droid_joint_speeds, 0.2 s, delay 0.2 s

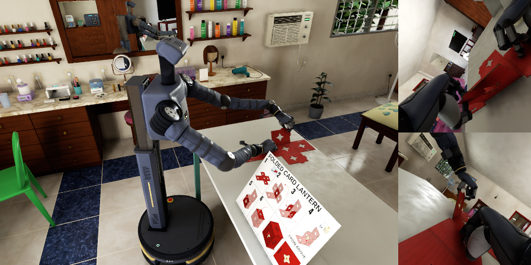R joints 53 5 -92 64 -41 -25 107, 617 159 10, 48 40 -78, 60 50 63, 0, tips 21 44 80, 17 48 125, 6 44 74, -10 40 66, -22 39 59. L joints 51 27 -26 39 97 -54 -97, 743 279 72, 49 -17 -85, -39 83 -39, 0, tips 17 -31 105, 21 -45 103, 6 -43 69, -10 -40 61, -21 -39 55. Torso joints 691. Base. Camera 331 -1147 917, -11 85 -52, 99 10 -3

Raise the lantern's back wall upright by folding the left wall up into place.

[0.00, 0.00, 0.00, 0.00, 0.00, 0.00, 0.00, 1.00, 0.000, 0.000, 0.000, 0.000, 0.000, 0.000, 0.000, 0.000, 0.000, 0.000, 0.000, 0.000, 0.000, 0.000, 0.000, 0.00, 0.00, 0.00, 0.00, 0.00, 0.00, 0.00, 1.00, 0.000, 0.000, 0.000, 0.005, 0.010, -0.010, 0.000, 0.000, -0.010, 0.000, 0.000, 0.000, -0.002, -0.003, -0.007, 0.000, 0.000, 0.000, 0.00]
